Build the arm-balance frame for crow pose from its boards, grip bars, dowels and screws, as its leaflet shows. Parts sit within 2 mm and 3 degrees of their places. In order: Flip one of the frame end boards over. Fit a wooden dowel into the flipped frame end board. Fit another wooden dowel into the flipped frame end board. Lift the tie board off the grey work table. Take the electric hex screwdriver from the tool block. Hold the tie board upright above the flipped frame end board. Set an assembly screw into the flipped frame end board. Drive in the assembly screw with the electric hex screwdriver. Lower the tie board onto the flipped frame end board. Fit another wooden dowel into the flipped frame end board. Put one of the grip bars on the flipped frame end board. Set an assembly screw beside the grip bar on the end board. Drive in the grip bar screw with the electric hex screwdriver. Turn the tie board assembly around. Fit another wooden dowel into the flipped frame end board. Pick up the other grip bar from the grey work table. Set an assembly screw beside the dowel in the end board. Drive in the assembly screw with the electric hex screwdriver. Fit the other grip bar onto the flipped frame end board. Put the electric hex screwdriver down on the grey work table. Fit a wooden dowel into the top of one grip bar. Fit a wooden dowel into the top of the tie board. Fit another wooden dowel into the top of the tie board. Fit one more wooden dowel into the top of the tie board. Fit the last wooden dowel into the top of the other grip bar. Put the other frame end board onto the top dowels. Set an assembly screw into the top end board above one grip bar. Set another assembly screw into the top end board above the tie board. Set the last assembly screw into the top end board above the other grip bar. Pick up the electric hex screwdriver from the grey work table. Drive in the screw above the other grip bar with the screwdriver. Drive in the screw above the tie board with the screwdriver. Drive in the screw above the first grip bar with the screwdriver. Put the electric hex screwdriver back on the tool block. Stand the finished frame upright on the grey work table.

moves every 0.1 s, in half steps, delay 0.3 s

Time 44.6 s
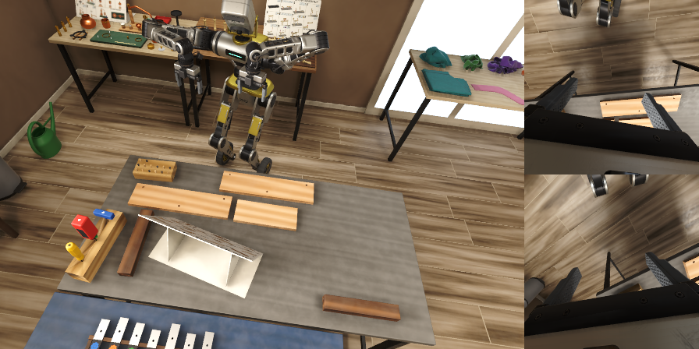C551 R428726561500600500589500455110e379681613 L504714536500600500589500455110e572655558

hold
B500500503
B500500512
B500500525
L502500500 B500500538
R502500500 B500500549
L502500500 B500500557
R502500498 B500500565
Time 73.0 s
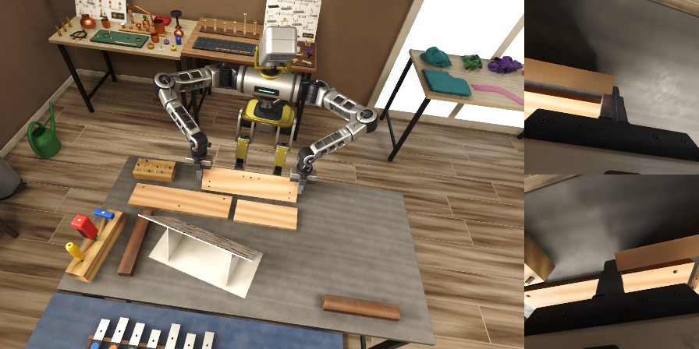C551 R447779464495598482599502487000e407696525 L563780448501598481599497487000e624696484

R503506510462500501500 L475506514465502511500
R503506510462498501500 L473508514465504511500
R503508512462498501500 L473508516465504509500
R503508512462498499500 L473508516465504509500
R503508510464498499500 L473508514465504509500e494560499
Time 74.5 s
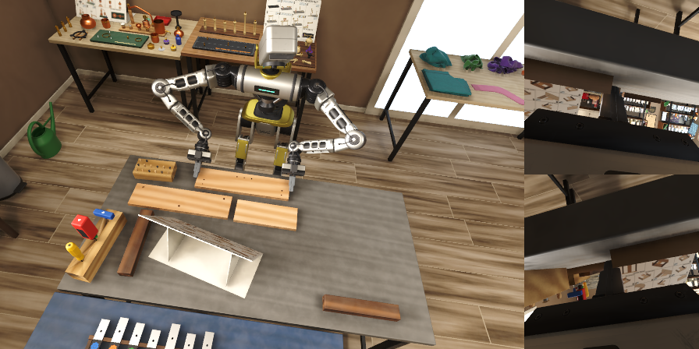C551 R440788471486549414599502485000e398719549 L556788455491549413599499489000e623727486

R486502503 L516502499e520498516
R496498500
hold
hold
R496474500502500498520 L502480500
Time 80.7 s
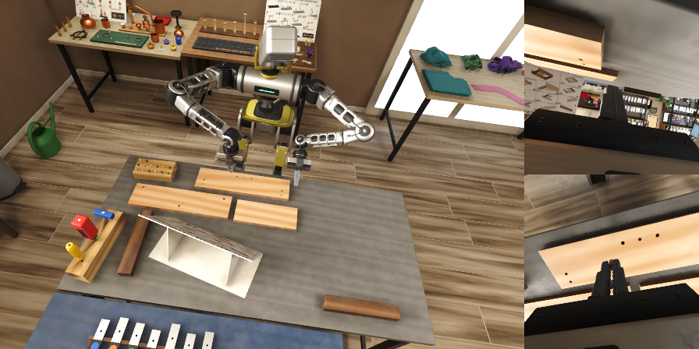C551 R486772471499600500599501486006e425692506 L560776455489550414599500487000e632720492

R560530501
R530542501
R510530501
hold
hold
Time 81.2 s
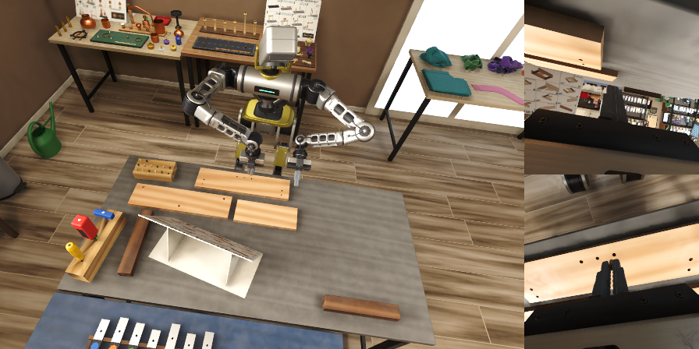C551 R507778472499600500599501486006e444695495 L560776455489550414599500487000e632720492

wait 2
R500508498
R502514496
R502518498
R500518500
R500512500
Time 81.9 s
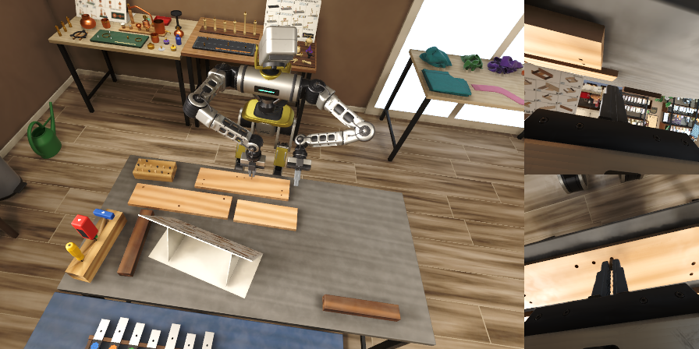C551 R508781471500600500599500486006e446698495 L560776455489550414599500487000e632720492

hold
hold
R502514498 L500500500
R502524498
R502530498
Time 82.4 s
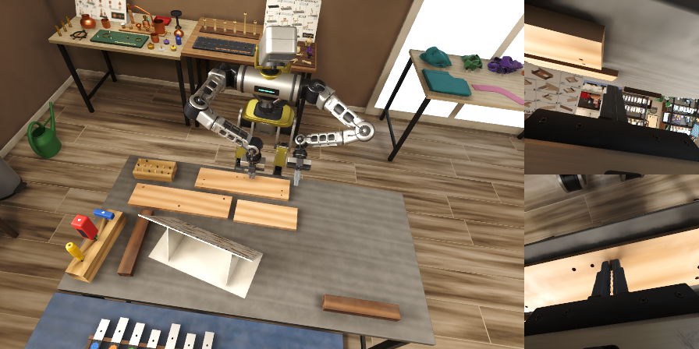C551 R508784471499600500599501486006e446700494 L560776455489550414599500487000e632720492

R502532498
R502528500
hold
R502524500
R502522500
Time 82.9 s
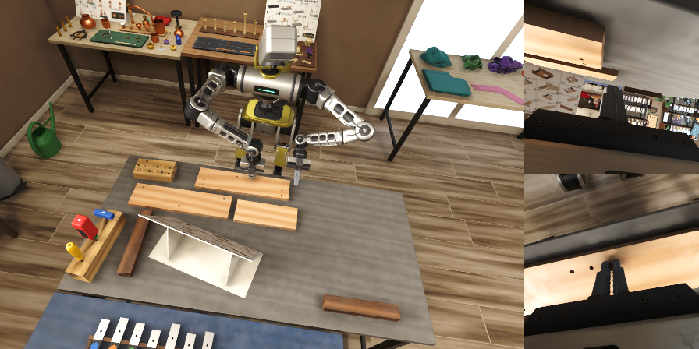C551 R508786471499600500599501486006e447702494 L560776455489550414599500487000e632720492

R502512500
R502502500
R502498500
hold
hold
hold
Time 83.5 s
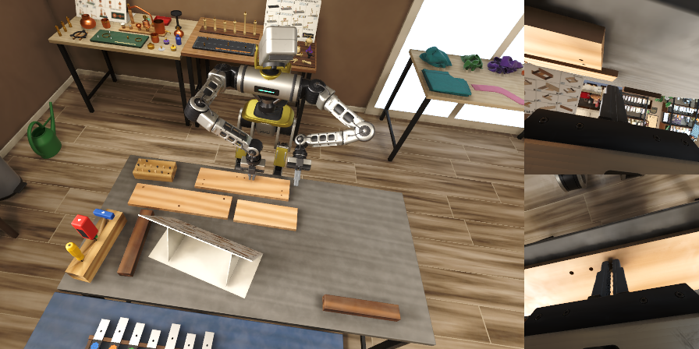C551 R508787471499600500599500487006e447702494 L560776455489550414599500487000e632720492

R500498500500500500515
hold
hold
hold
R500496500
R500476500e498478502
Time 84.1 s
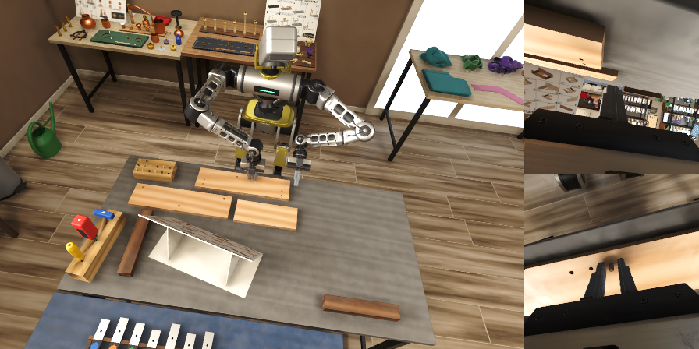C551 R508786471500600500599500487021e447702494 L560776455489550414599500487000e632720492

R500456500
R500462500
R492478499
R454488498
R412490500
R392490499e415488544
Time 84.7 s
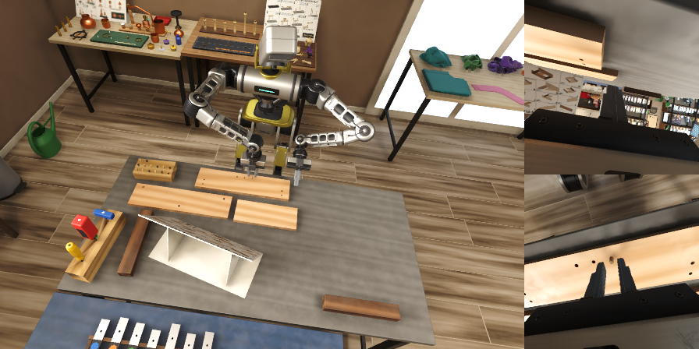C551 R508780471500600500599500486021e446697495 L560776455489550414599500487000e632720492

R390490500e420488549
R391490497e423492555
R391490497e429494558
R392490499e433496562
R392490499e441498561
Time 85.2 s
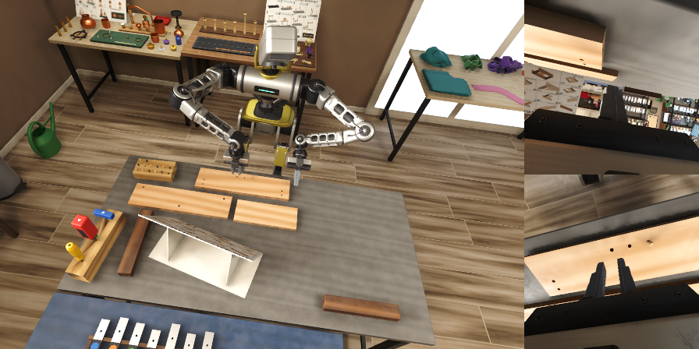C551 R486776471500600499599500486021e428694504 L560776455489550414599500487000e632720492

R389490498e449500561
R391490497e455502560
R392490499e461506558
R392488499e467504555
R391490497
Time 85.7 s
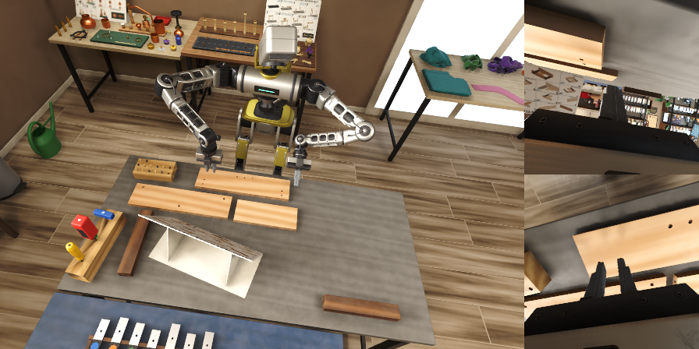C551 R456773471500600499599500487021e411694521 L560776455489550414599500487000e632720492

R391490497
R392490499
R392490499
R391490497502500500500e493502517
R396494499e497500508
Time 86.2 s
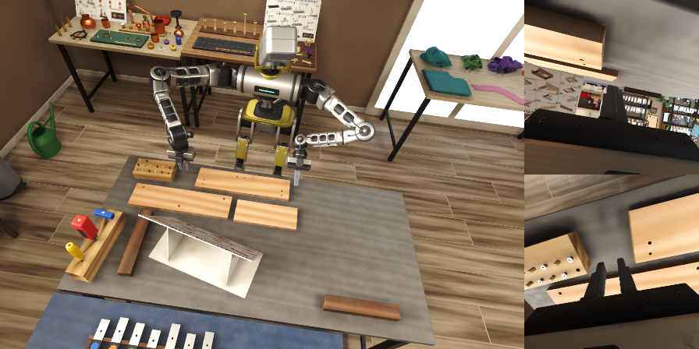C551 R426771470500600500599500487021e402696535 L560776455489550414599500487000e632720492

R415510497
R440528499
R468522499
R490508499
hold
